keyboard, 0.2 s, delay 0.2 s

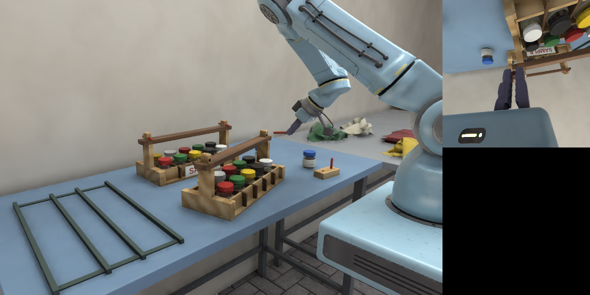R 221 215 995, -52 79 31, -55 -4 -83, 7. Base. Camera 383, 0 26 97, 100 0 0

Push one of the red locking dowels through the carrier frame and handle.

> a1 f4 x7
